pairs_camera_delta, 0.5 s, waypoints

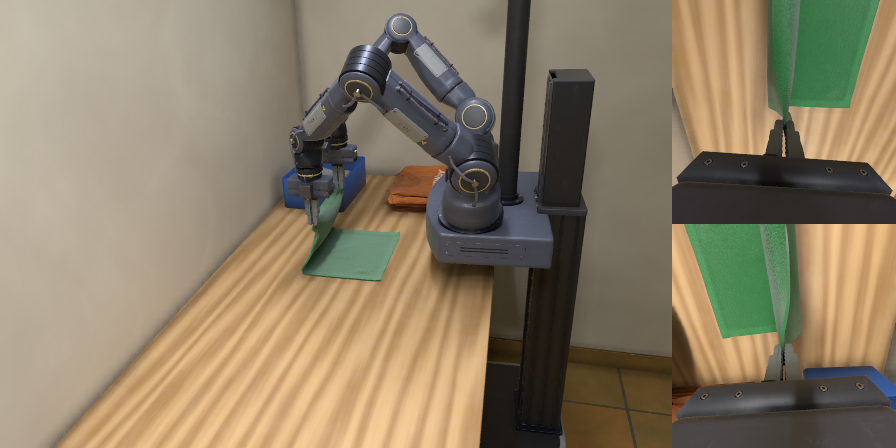R 11 -119 1815, 7 91 41, -95 -6 31, 3. L -60 -11 1589, 6 91 41, 95 7 -30, 4. Base. Camera 809, -5 -91 -41

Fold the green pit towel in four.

R: position x=+74 y=+40 z=-3 rotation rx=+0.2 ry=-0.4 rz=+1.1 grip=+2 | L: position x=+73 y=+39 z=-4 rotation rx=+0.6 ry=-0.5 rz=+1.5 grip=-4 | base forward=+0 left=+0 turn_left=+0.0
